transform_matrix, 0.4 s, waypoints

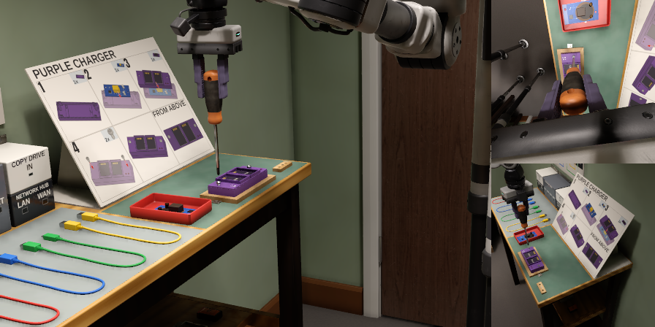R 631 51 213, 0 -1 -100, 99 -17 0, 32. Camera 293 1515 518, 18 -94 -29, -98 -18 -5
matrix: 0.171 0.985 0.001 0.631 0.985 -0.171 -0.008 0.051 -0.008 0.002 -1.000 0.213; gripper: 0.032

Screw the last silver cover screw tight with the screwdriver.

matrix: 0.290 0.957 0.001 0.632 0.957 -0.290 -0.007 0.051 -0.007 0.003 -1.000 0.194; gripper: 0.022
